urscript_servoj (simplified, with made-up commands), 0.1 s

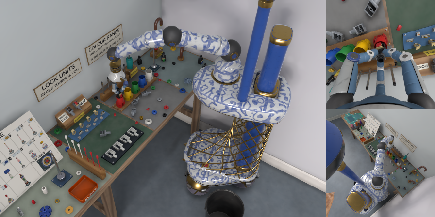R joints -35 62 -25 64 26 59 -19, 614 229 126, 0 0 -100, 88 47 0, 12, tips 0 -15 146, 12 6 145, -12 6 145. Torso joints 583. Base. Camera -87 1408 1376, 24 -65 -72, -94 -34 0
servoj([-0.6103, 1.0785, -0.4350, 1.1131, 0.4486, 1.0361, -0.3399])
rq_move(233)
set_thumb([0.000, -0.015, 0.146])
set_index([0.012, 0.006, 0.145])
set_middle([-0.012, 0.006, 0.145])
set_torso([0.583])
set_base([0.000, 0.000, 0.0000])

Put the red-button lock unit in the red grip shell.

servoj([-0.6080, 1.0905, -0.4313, 1.1093, 0.4501, 1.0276, -0.3401])
rq_move(255)
set_thumb([0.000, -0.007, 0.142])
set_index([0.005, 0.002, 0.142])
set_middle([-0.008, 0.001, 0.142])
set_base([0.000, 0.000, 0.0002])
